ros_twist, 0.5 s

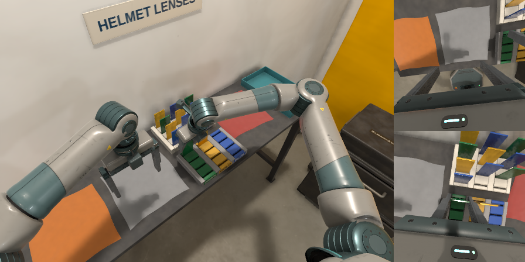R 650 -202 92, 34 0 -94, 0 -100 0, 51. L 577 41 188, 0 0 -100, 0 -100 0, 128. Base. Camera 195 137 829, 50 -42 -76, -64 -77 1

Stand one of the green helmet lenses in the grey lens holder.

right_twist: {linear: {x: 0.001, y: 0.001, z: -0.012}, angular: {x: 0.00, y: 0.00, z: 0.00}}
right_gripper: {position: 0.047}
left_twist: {linear: {x: 0.000, y: 0.000, z: 0.000}, angular: {x: 0.00, y: 0.00, z: 0.00}}
left_gripper: {position: 0.128}
cmd_vel: {linear: {x: 0.000, y: 0.000}, angular: {z: 0.000}}
